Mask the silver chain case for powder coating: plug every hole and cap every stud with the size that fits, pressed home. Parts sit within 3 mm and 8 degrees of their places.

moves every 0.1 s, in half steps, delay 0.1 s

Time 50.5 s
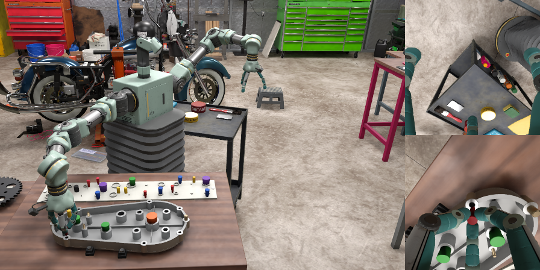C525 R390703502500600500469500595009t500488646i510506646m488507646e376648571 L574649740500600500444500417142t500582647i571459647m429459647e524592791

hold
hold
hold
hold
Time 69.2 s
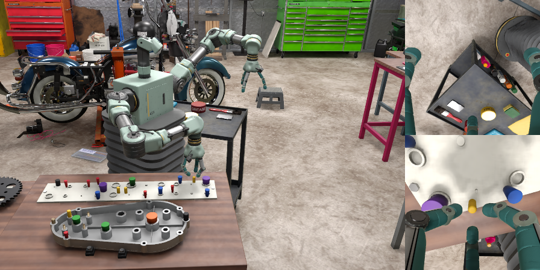C525 R499712611500600500428500570033t500475646i521512647m479512646e440658574 L574650741500600500444500417142t500582647i571459647m429459647e524592791

hold
hold
R498512501t500503500i496498500m503498500
R497524499t500504500m504498500
R496530500t500504500i496497500m504498500
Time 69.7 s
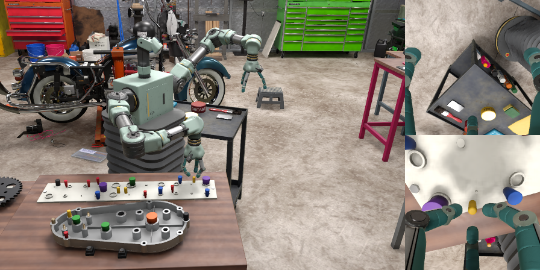C525 R499713611500600500428500570032t500476646i521512647m479512646e439658573 L574650741500600500444500417142t500582647i571459647m429459647e524592791

R496522500t500504500i496497500m504498500
R497512499t500504500i496497500m504498500
Rt500504500i495498500m504498500
R498500501t500504500i495498500m504497500
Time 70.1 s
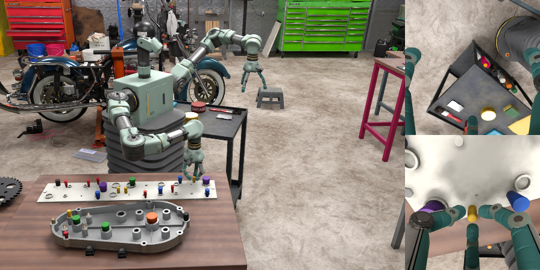C525 R499717611500600500428500570021t500481646i516509647m484510646e439661574 L574650741500600500444500417142t500582647i571459647m429459647e524592791

Rt500504500i495498500m504497500
Rt500504500i495497500m504497500
R496496500t500504500i495497500m504498500
R496484500t500501499i497498498m503499498
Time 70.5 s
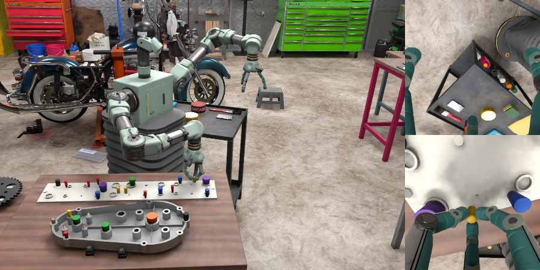C525 R499718611500600500428500570011t500486646i511507647m488507647e439661574 L574650741500600500444500417142t500582647i571459647m429459647e524592791

R494470496t500504497i493496495m507496496
R481446484t500506497i491495494m509495495
R465430468t500506497i492496495m508496496
R441424443
